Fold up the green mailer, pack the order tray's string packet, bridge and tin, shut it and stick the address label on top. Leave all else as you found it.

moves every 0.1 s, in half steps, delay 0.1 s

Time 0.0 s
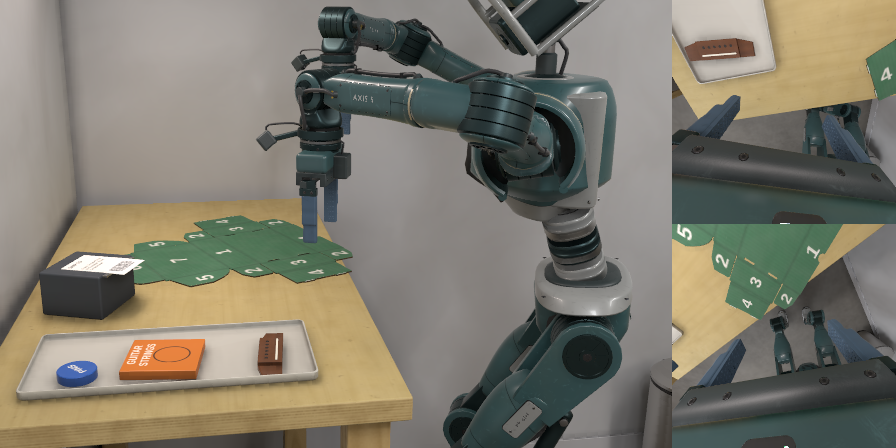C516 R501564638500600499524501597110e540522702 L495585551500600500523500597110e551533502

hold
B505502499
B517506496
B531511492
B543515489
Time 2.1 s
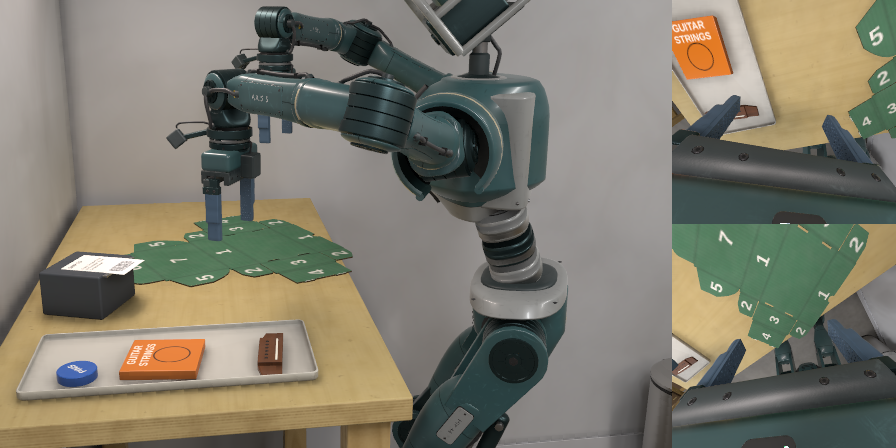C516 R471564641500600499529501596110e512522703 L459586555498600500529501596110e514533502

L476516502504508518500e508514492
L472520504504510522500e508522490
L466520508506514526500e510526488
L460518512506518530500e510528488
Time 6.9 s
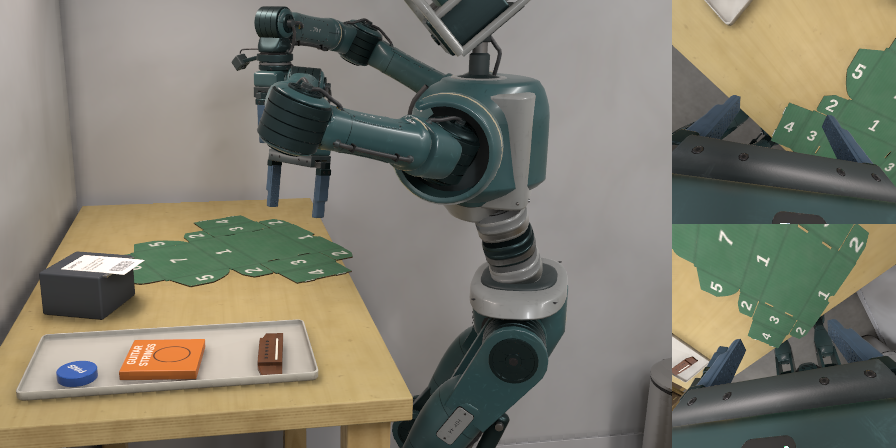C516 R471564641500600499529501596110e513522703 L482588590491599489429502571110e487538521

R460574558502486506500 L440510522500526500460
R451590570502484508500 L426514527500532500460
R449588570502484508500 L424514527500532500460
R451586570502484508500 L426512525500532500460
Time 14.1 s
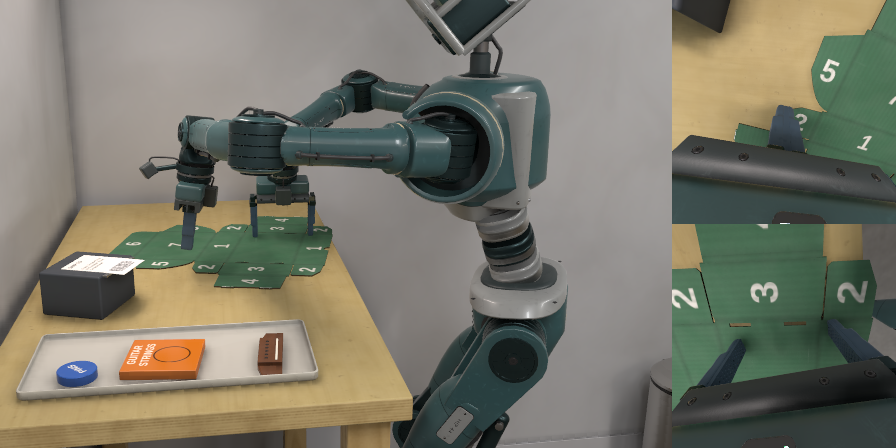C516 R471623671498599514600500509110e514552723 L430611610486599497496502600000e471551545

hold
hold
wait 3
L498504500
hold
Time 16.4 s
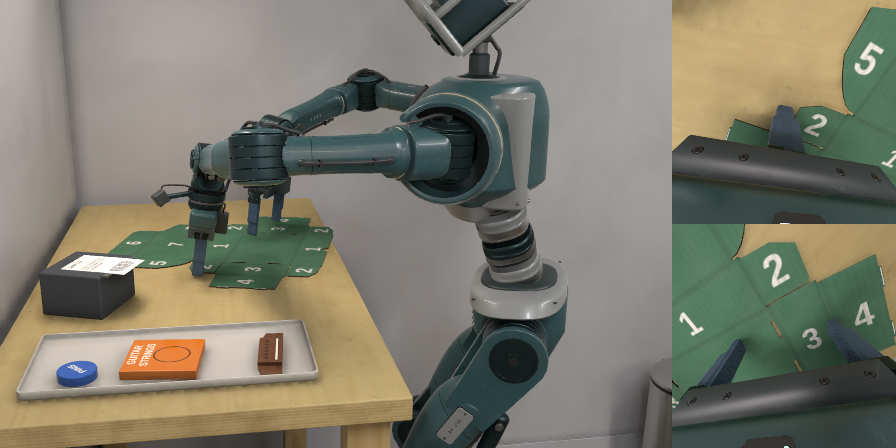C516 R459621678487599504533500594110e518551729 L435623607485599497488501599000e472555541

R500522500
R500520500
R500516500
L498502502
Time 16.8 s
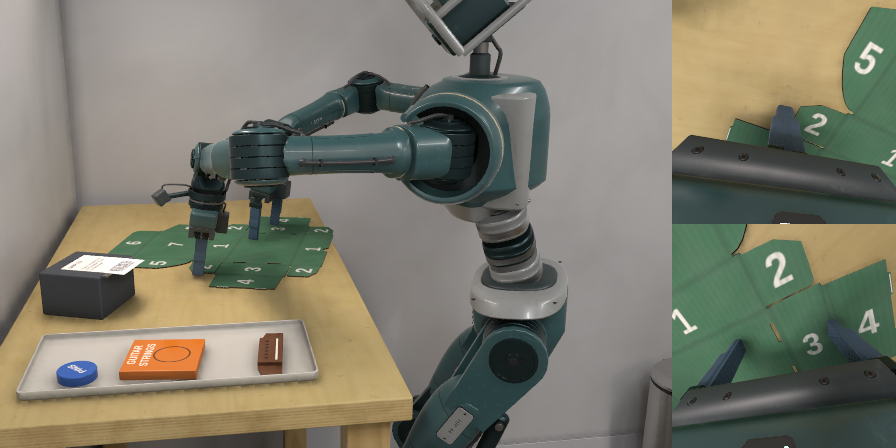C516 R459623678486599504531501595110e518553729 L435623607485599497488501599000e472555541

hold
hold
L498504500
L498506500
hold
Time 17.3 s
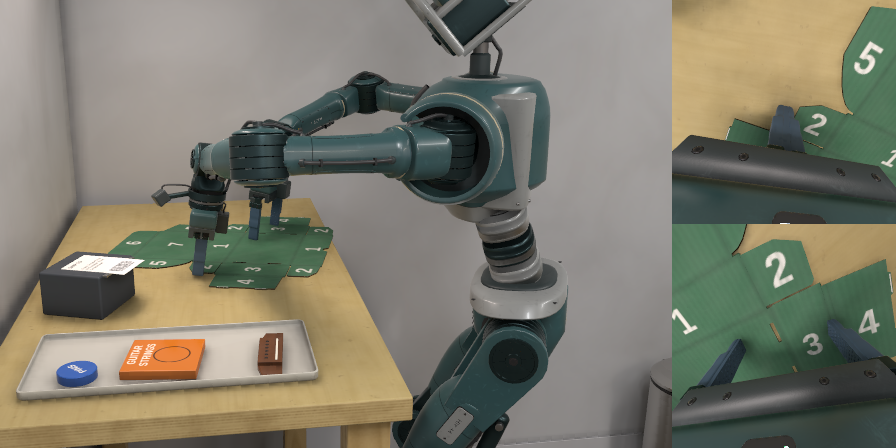C516 R459623678486599504531501595110e518553729 L435623607485599497488501599000e472555541

hold
L498504500
L498506500
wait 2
R500522500 L498506512500496498500
R500528500 L498504522
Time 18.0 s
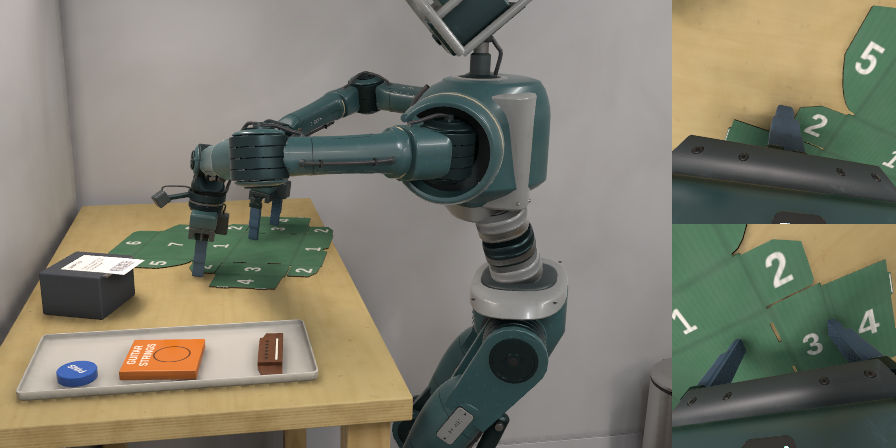C516 R459623678486599504531501595110e518553729 L435623607485599497488501599000e472555541

L498504520500498500500
L496502514
L498496514502500500500
L498488514
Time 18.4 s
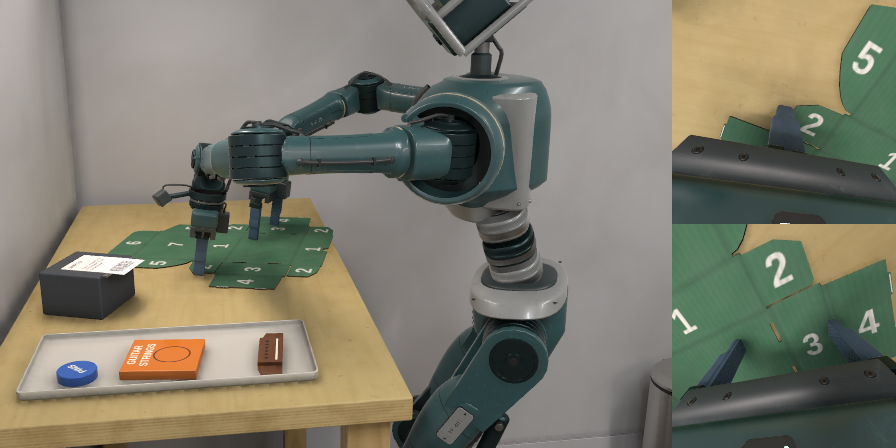C516 R459623678486599504531501595110e518553729 L435623609485599495486503599000e471555544

L498476516
L498470520
L500470524
L500474524
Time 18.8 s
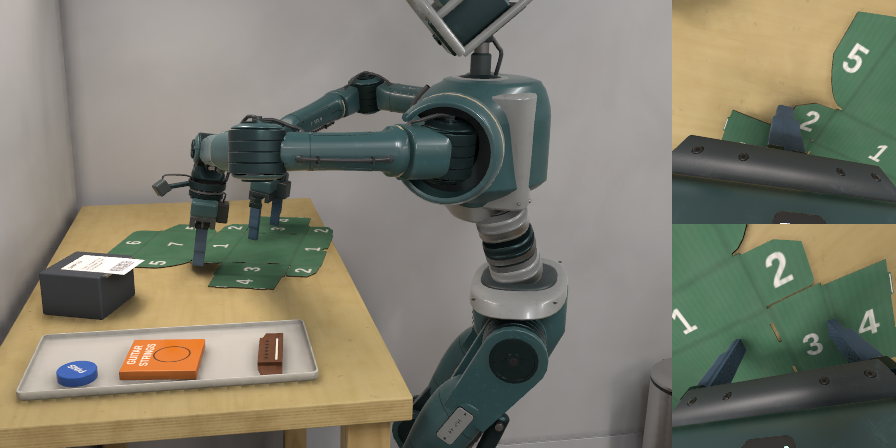C516 R459623678486599504531501595110e518553729 L435618610485599495486503599000e471553545

L498486514
L498502500
L496520482
L496534468
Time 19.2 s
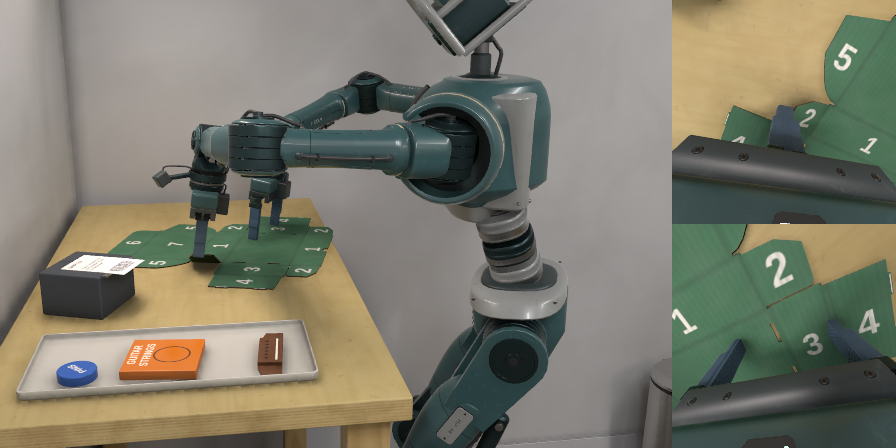C516 R459623678486599504531501595110e518553729 L435616610485599496486502599000e471552545

L496540478
L496538496
L498524504
L498510502
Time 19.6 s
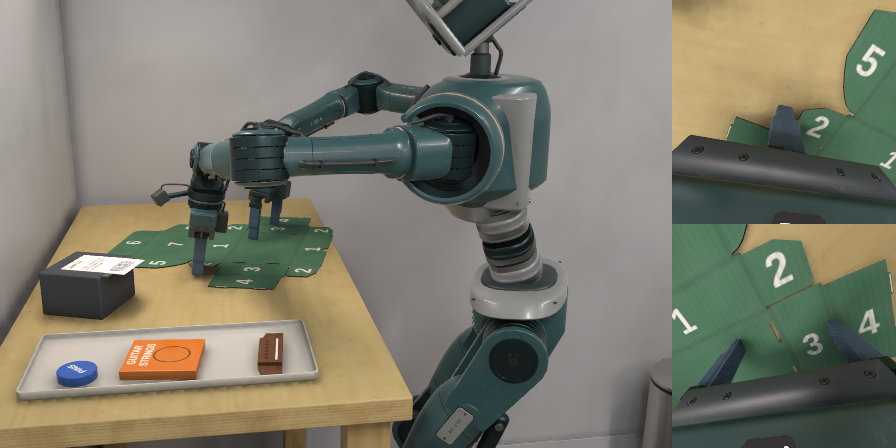C516 R459623678486599504531501595110e518553729 L435623607485599497486501599000e472555542

hold
hold
R500530500 L496504514
R500532500 L496502524
L496498522
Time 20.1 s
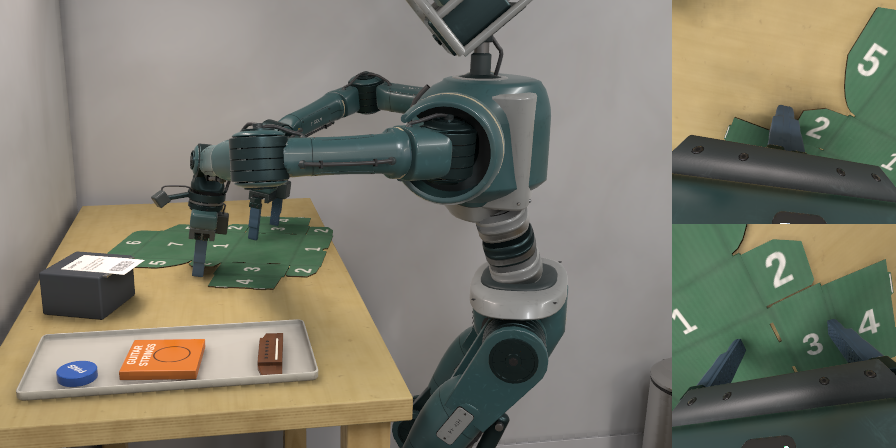C516 R459623678486599504531501595110e518553729 L435623608485599497486501599000e472556543

L496492514
L496486514
L498482518
L498480522
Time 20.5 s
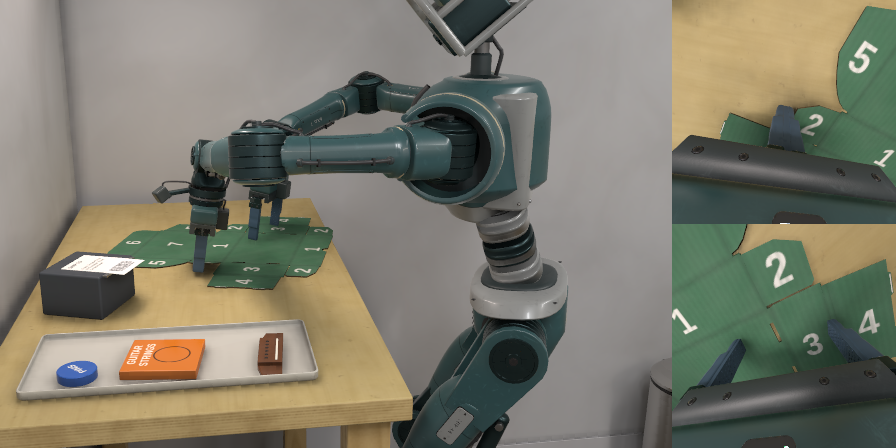C516 R459623678486599504531501595110e518553729 L434622609485599496486502599000e471555545

L498482524
L498488526
L498492530504502500500
L498490542510502498500
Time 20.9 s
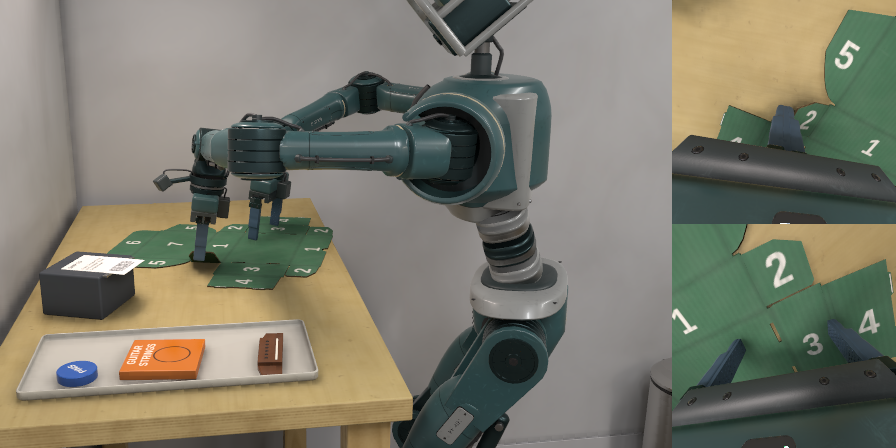C516 R459623678486599504531501595110e518553729 L435617612485599496486502599000e470553547

L500488552516502498500
L500498556516502498500
L500498554516500498500e494502522
L502510552516500498500e494506522
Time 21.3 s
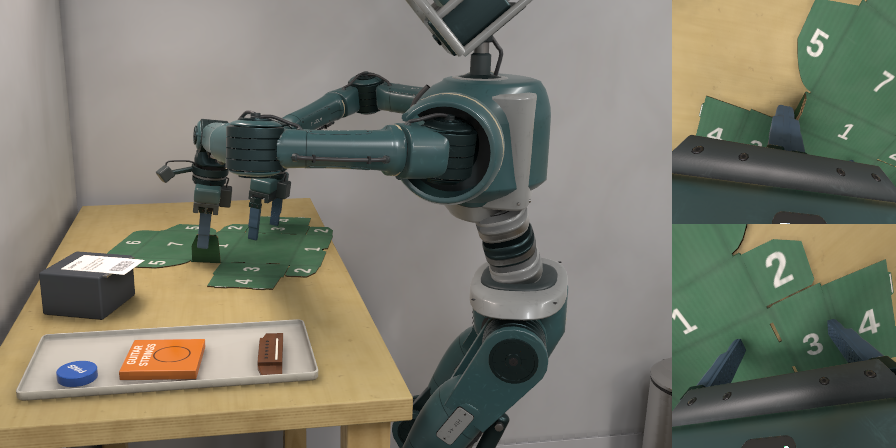C516 R459623678486599504531501595110e518553729 L435613622486599505488493599000e469553550

L500522550514500500500e496516516
L500536540514500498500e498522508
L500540528514502498500
L498528516
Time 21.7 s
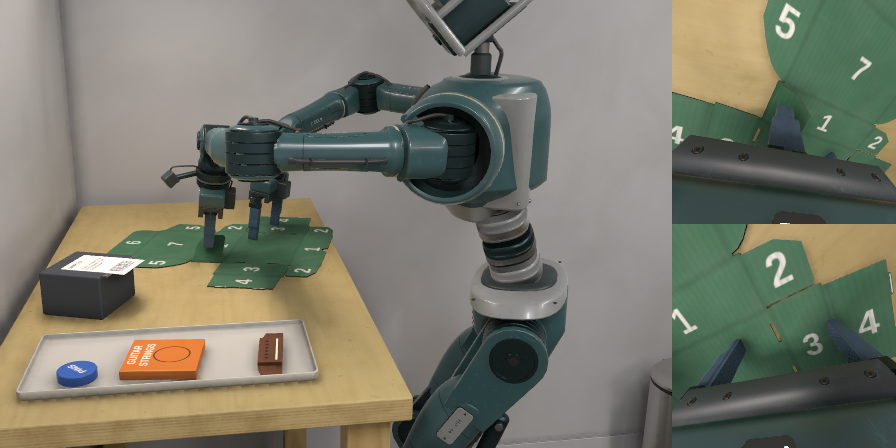C516 R459623678486599504531501595110e518553729 L436617632487598516487482598000e468556554

L504512504504498498500
L538500496502486496500
L576494489500472492500
L586486483500454486500
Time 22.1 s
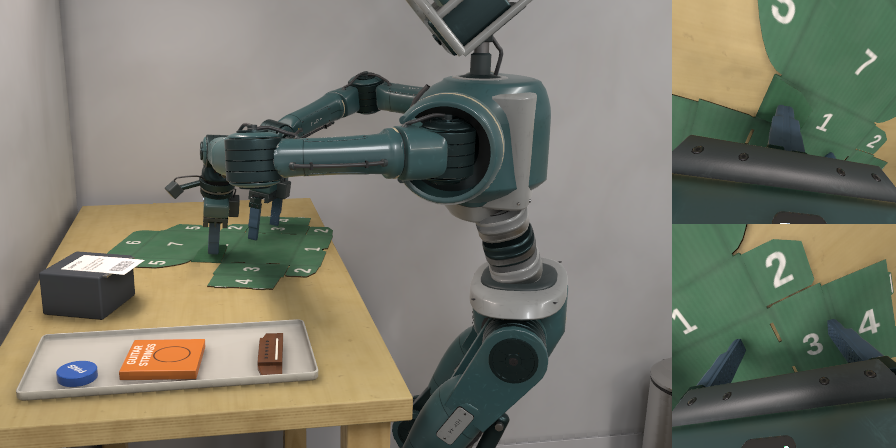C516 R459623678486599504531501595110e518553729 L440620634488597520483478596000e469558552

L582482481500440480500
L578480483500436480500
L578482487502434480500
L584488501502438480500e500490502
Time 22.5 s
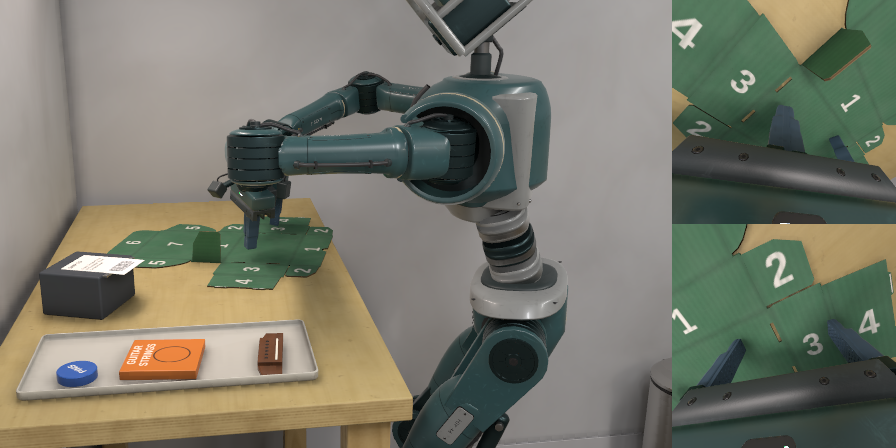C516 R459623678486599504531501595110e518553729 L459616630492598516444482581000e470555547

L592494517500444480500e496490520
L594498525500446482500
L594500527500446484500
L594498529502446484500
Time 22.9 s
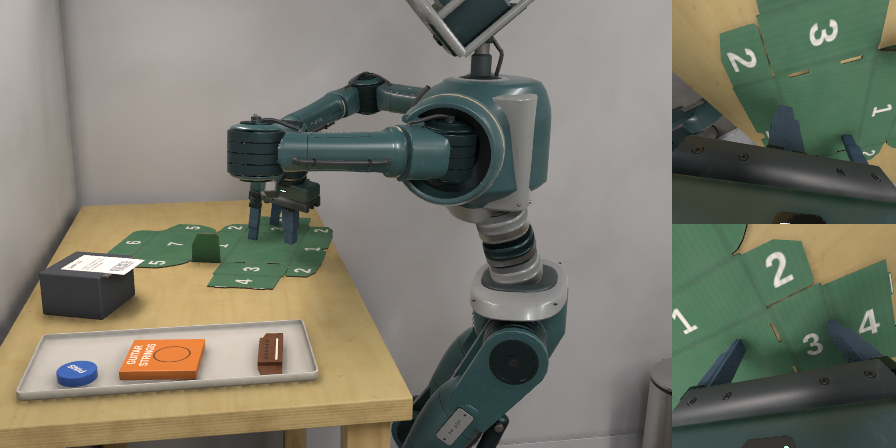C516 R459623678486599504531501595110e518554729 L480614632499599515413492549000e469554550

L588500527502450482500
L552500516502468488500
L514502506
hold
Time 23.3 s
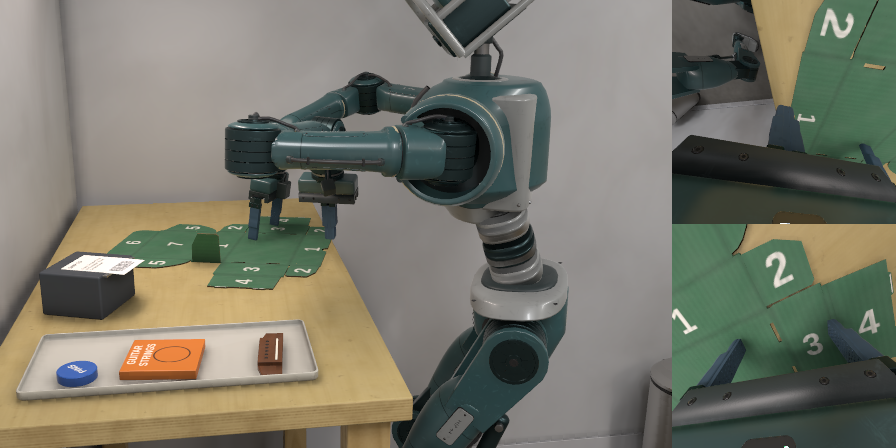C516 R459623678486599504531501595110e518554729 L498614637504598517401501517000e468555558

hold
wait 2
L496502502
L494502504
hold
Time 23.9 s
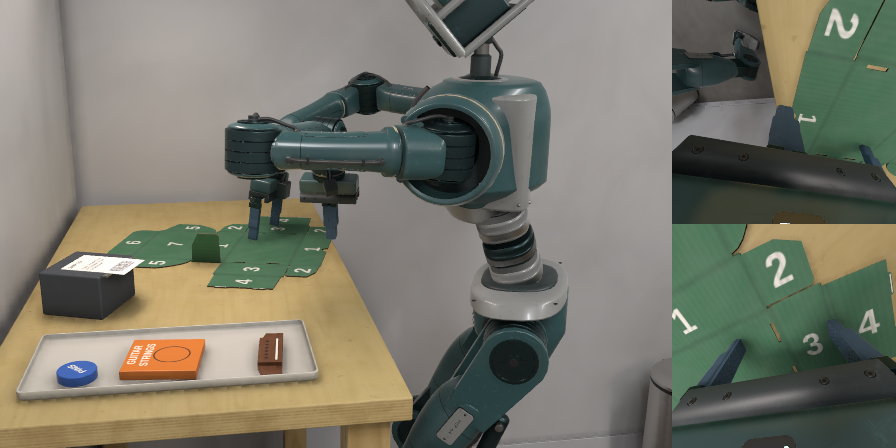C516 R459623678486599504531501595110e518554729 L498614637504598518401501516000e468555558

hold
hold
L500532496
L502558492498502498500
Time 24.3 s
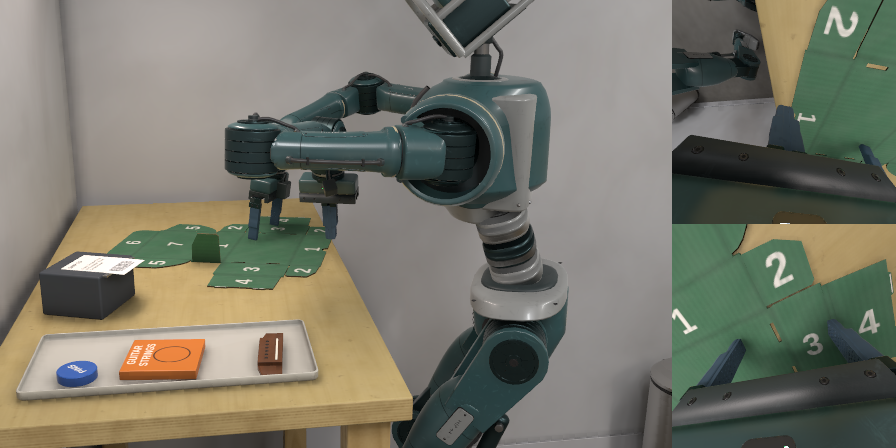C516 R459623678486599504531501595110e518554729 L498614637504598518401501517000e468555558

L500552494
L498530500
L498514500
hold
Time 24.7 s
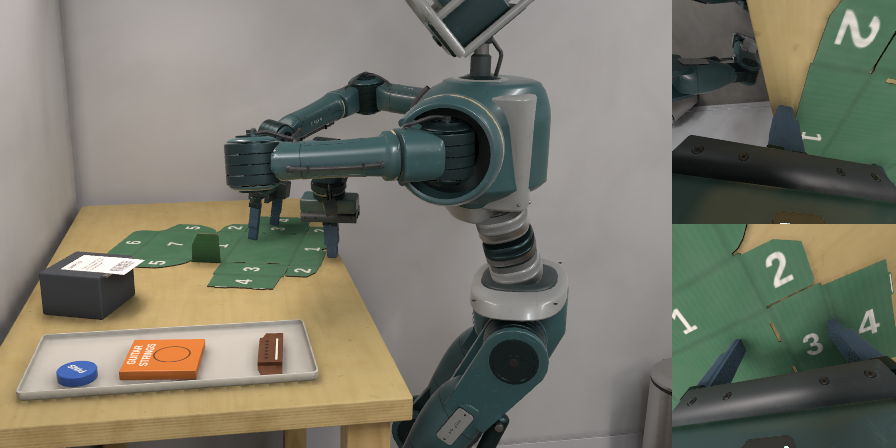C516 R459623678486599504531501595110e518554729 L498624636505598517402502517000e468561558

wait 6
L498504500
L498506500
L498508500
hold
hold
R500536500 L486506502
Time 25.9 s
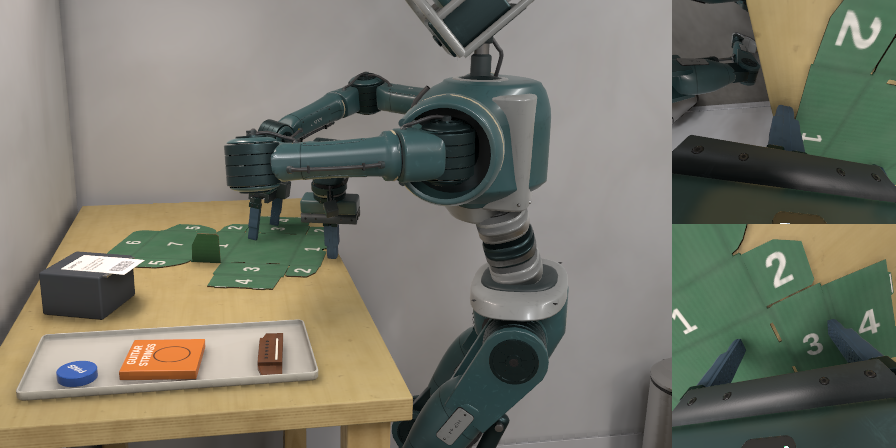C516 R459623678486599504531501595110e518554729 L498624636505598517402502517000e468561558

R500538500 L478504502e500490494
L476502502e500492492
hold
L488494502
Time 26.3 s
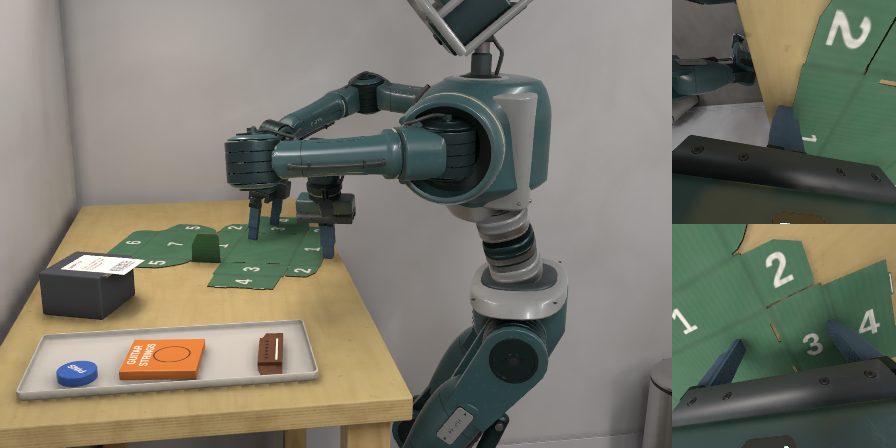C516 R459623678486599504531501595110e518553729 L496624636505598517402503517000e468560557

L488486504
L486476504
L482470504
L478468506
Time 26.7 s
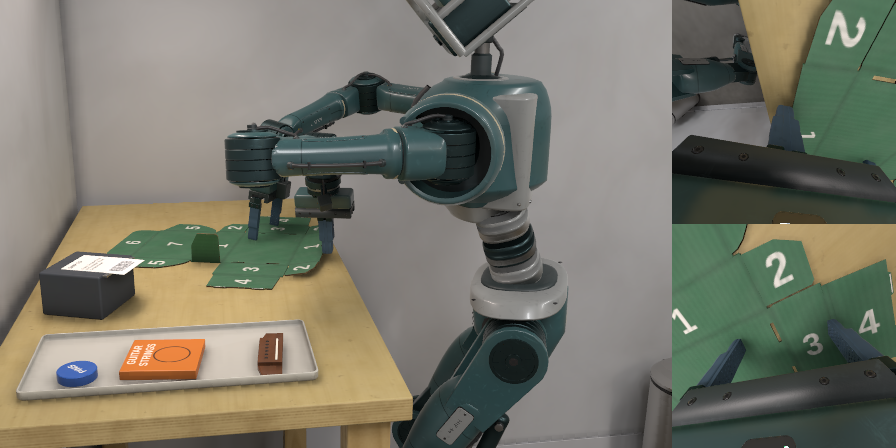C516 R459623678486599504532501595110e518553729 L496620636506599516402503517000e468559557

R502540500 L476470506
L484480506
L498496504
L520516500
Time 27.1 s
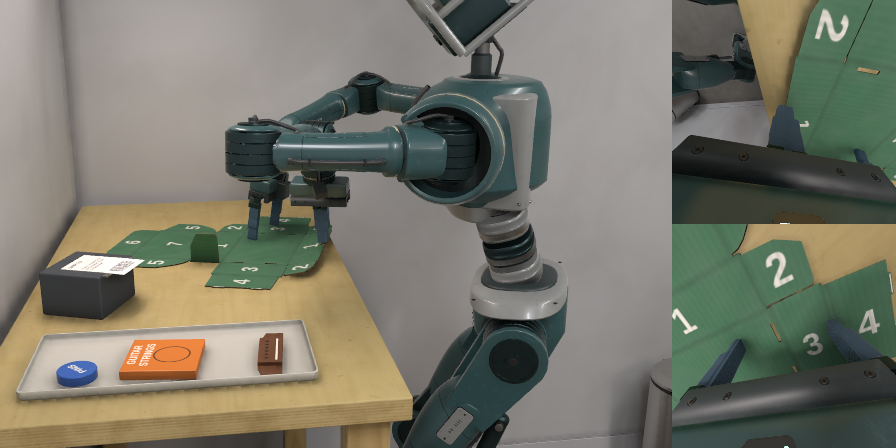C516 R459623678486599504532501595110e518553729 L494615636505598517402502517000e468556556

L534532498
L520540500
L498540502
L482524502
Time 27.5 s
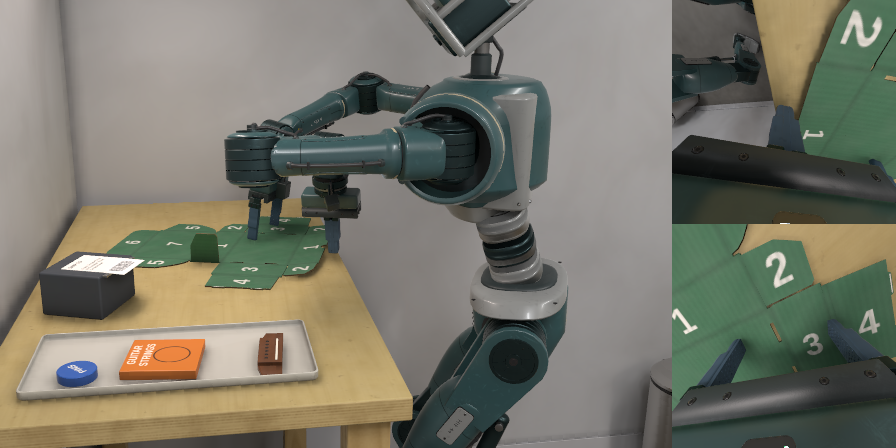C516 R459623678486599504532501595110e518553729 L499622636505599517402502517000e468559558

L474508502
L480496502
L490490502
L490484502
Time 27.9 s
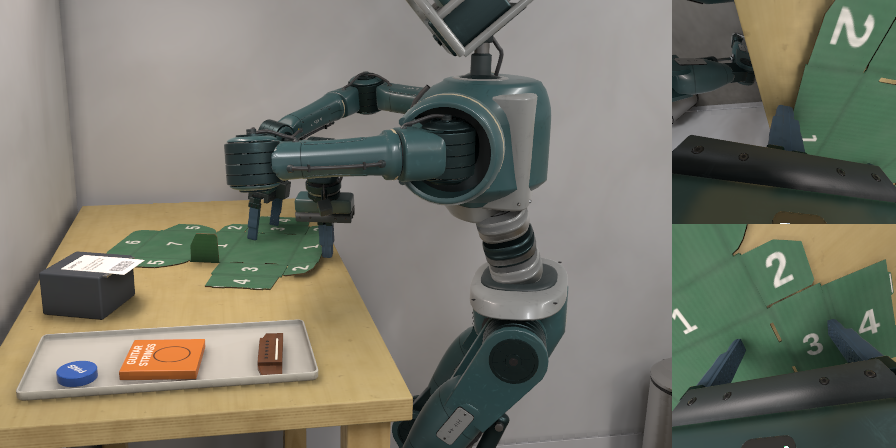C516 R459623678486599504532501595110e518553729 L496623636505598517402502517000e468560557

L486480502
L482478504
Re498514498 L478478504e500478496
L474480504
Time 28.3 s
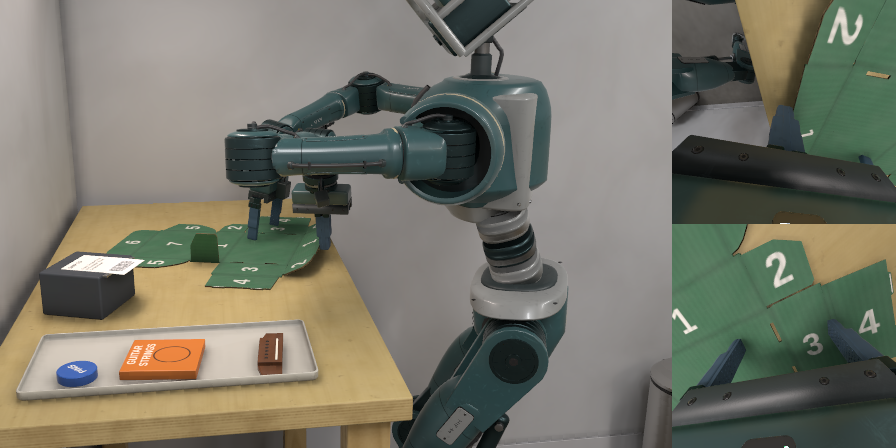C516 R459623678486599504532501595110e518553729 L494618636506598516402503517000e468558557

L468484504
L456484506
L446486508504500502500
L438492508510500502500
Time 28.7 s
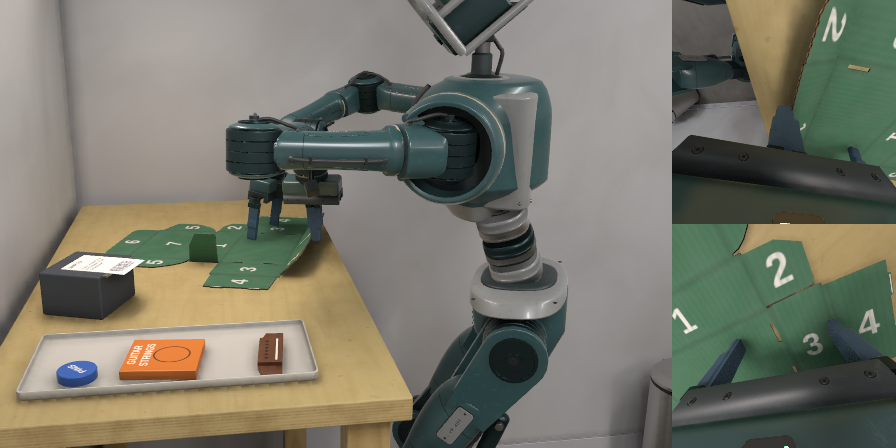C516 R459623678485599504533501594110e518553728 L489613636506598517402503518000e468555555

L434502507514498500500
L438516508512498498500
L446520506508500500500
L452530504504500500500
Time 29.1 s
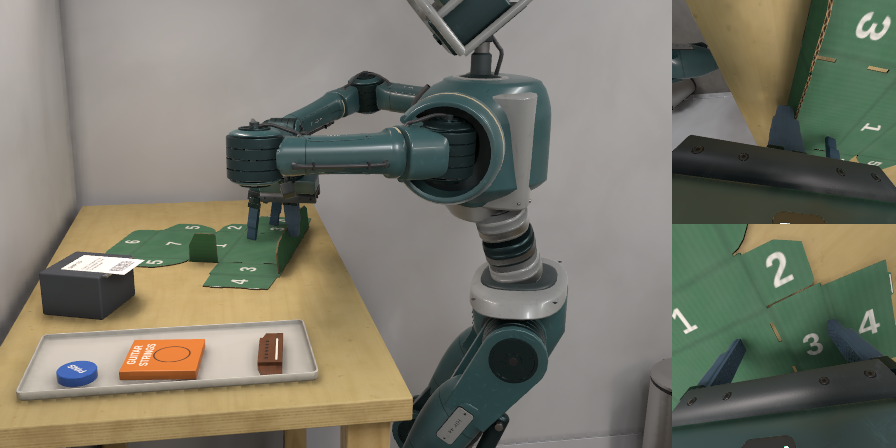C516 R459623678485599504533501594110e518553728 L478613638506597525402502517000e469556550

L460538504502500500500
L474530502
L492516500
L516496498496500500500
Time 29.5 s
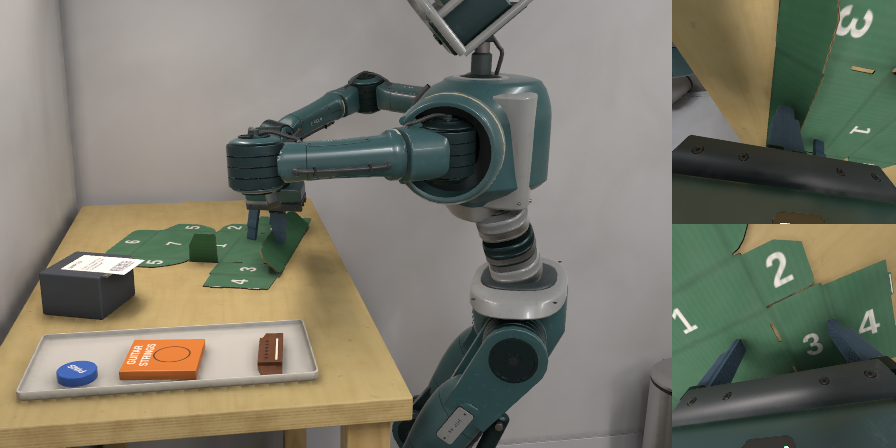C516 R459623678485599504533501594110e517553728 L472616638506596527402501518000e469559549

L542478496492500500500
L560480494484500502500
L564492494478500502500
L568504497478500502500e492472556
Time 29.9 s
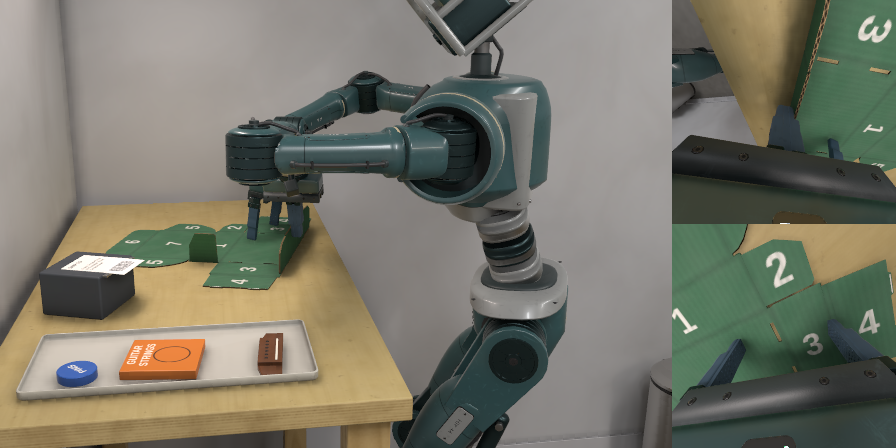C516 R459623678485599504533501594110e518553728 L482612637505598519402501518000e469556552

L566510492482500502540e494480548
L544510474488498502540
L518512456492496502540
L506512446494494504540
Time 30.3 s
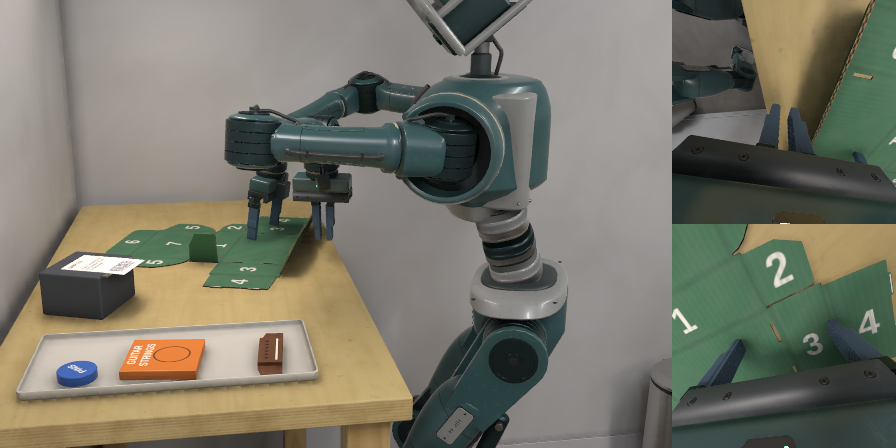C516 R459623678485599504533501594110e517553728 L495614633503600507401501516017e468552560

L504510446494494506540
L504510448494494506535
L504512448494494504500
L506512448494494504500
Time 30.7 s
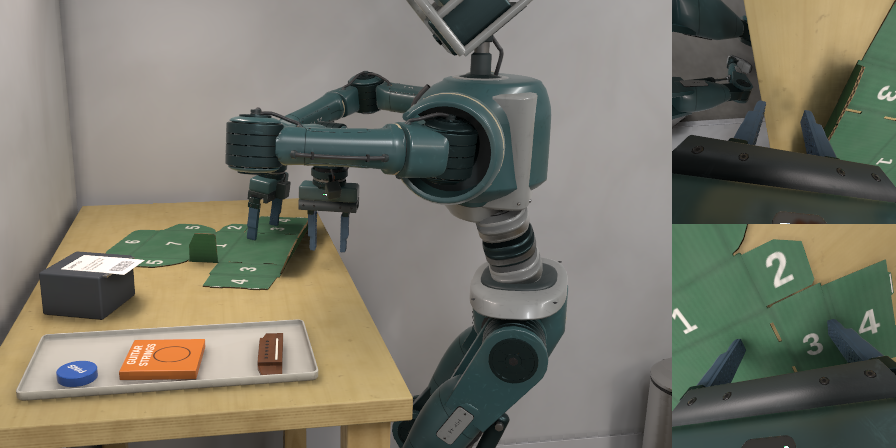C516 R459623678485599504533501594110e518553728 L496616621498600503401497511053e469552552

L506510452496496504500
L500506470498498502500
L498504490498498500500
hold
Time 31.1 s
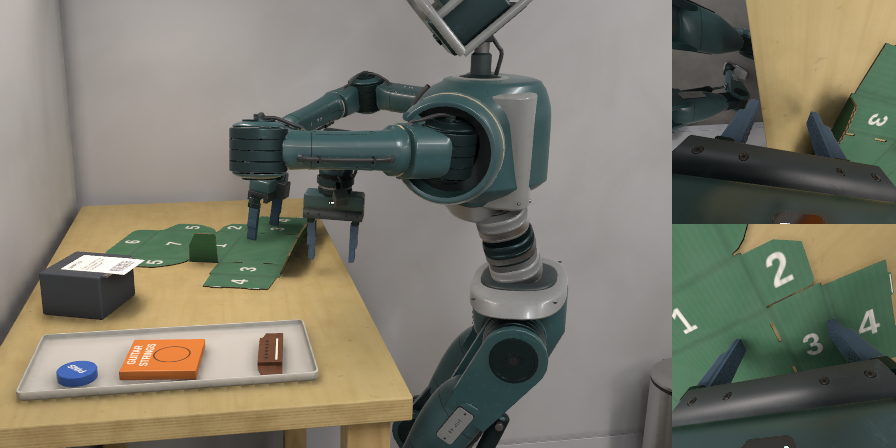C516 R459623678485599504533501594110e518553728 L498618612495600501400495509065e471552544

hold
hold
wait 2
L494502504
hold
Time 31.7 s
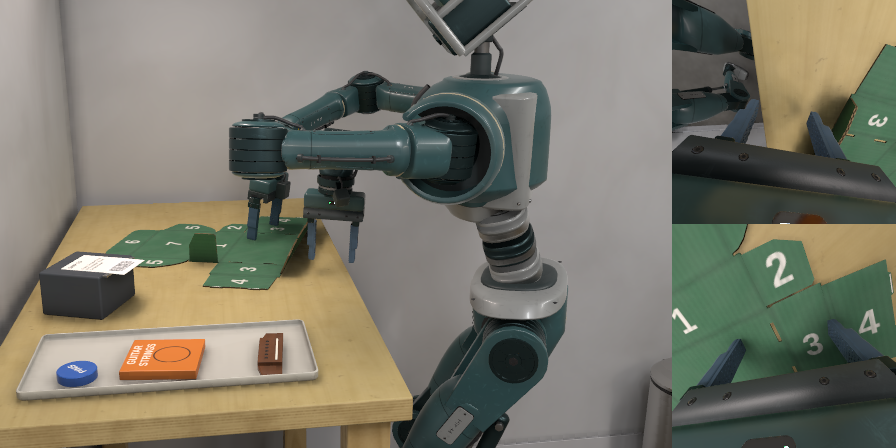C516 R459623678485599504533501594110e518553728 L498618612495600500400495508065e471552544

hold
hold
R504536500 L474510498500502500500
R504534500 L452518496
L442518496500502500500e510502480
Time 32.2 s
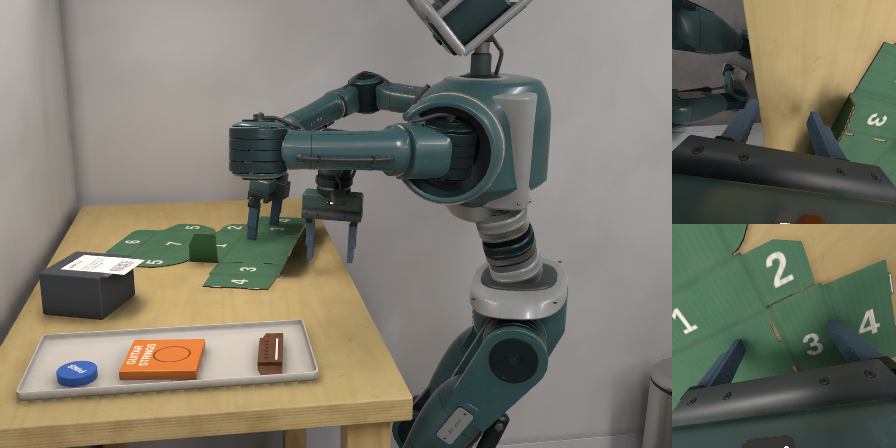C516 R459623678486599504533501594110e517553728 L496618612495600500401495509065e471553543

L442514498498502500500e506500484
L442508504e502498490
L444504514
L450504530500500500500
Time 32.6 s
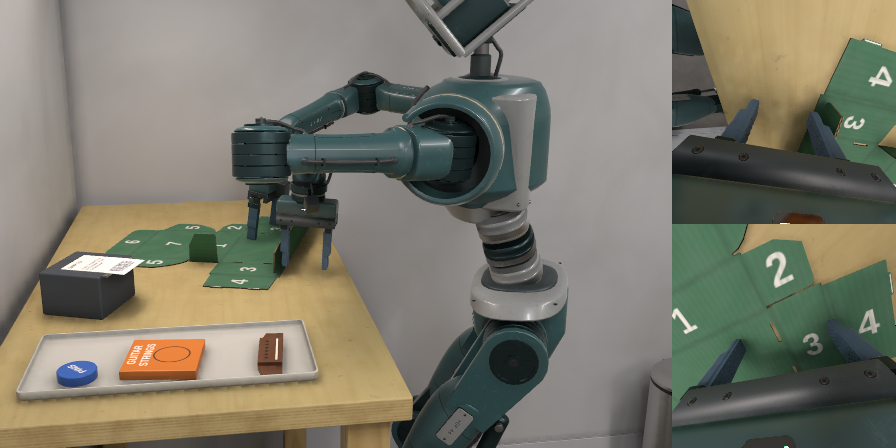C516 R459623678486599504533501594110e518553728 L484621612495600500401495510065e473553540

R504534500 L456504546
L468504562
L483504570504504500491
L495504564
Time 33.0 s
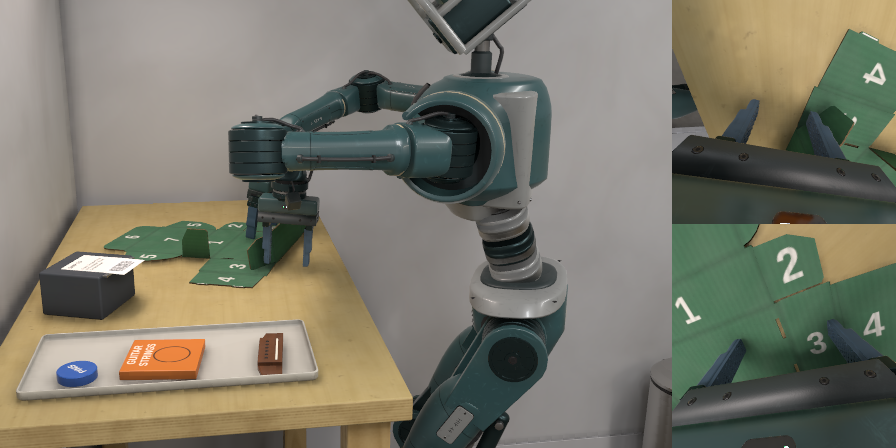C516 R458623679484599504533502594109e518553729 L476621617495600498400495508064e471553546

L504502550504508498460
L506498542502508498460
L506498544
L504498544
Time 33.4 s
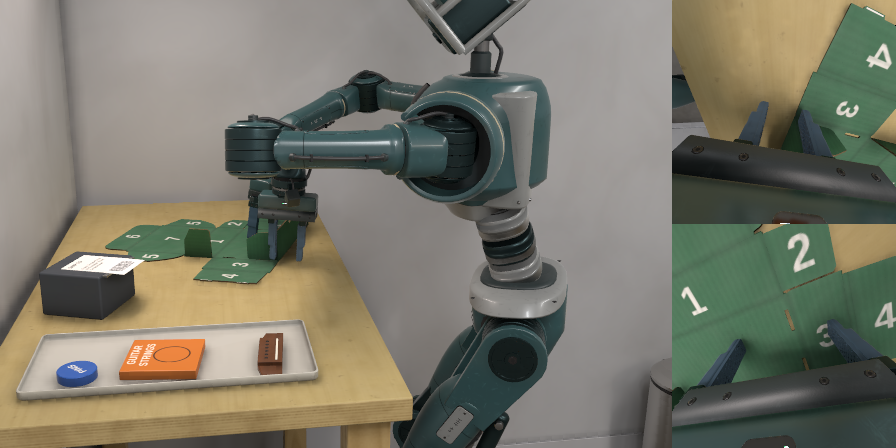C516 R459623679485599504531501595109e518553729 L476621625495600500400495508037e469554553

L504498538500506500481
L504498528
hold
hold
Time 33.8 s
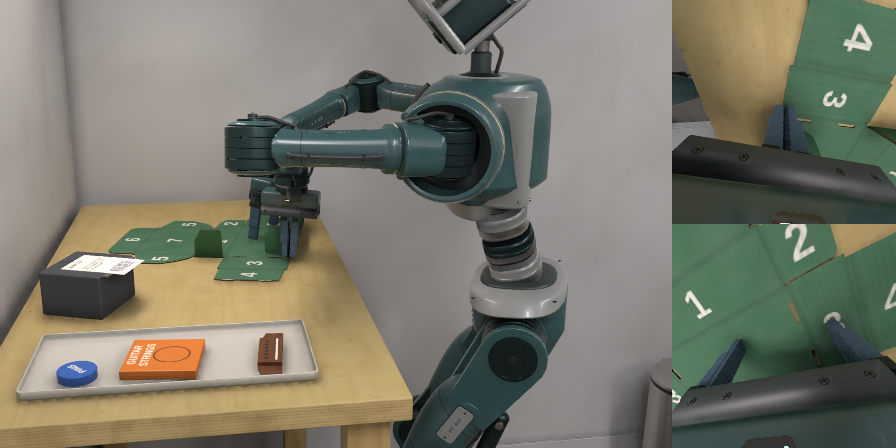C516 R459623679485599504530501595109e518553729 L477621630495600500401495510005e468554558

L500498516500502500532
L502494514
L504484514
L498458516
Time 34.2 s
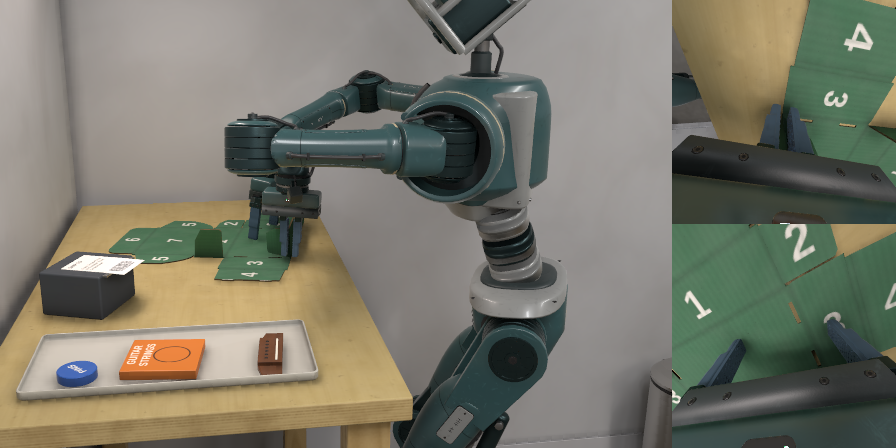C516 R459623679485599504530501595109e518553729 L477621630495600499401495510016e468554558

R504526496 L494436516502500500500
R506482506 L498434504e504460500
R508432516500504496460 L496438500498506500540
R512394520500508500460 L486458494496530502540
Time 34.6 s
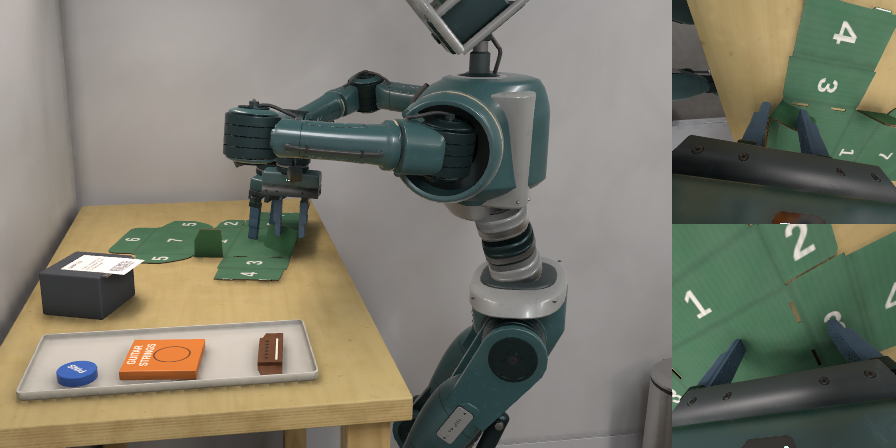C516 R459622679487599504530500595110e518552729 L477610632495600500401495510037e468548558

R526400518498516500460 L474486488494556502540
R544438508496536500467 L466500484492568502540
R558476500494558498500 L464502484492570502540
R570494497492570498500e530486522 L464500484492570502540
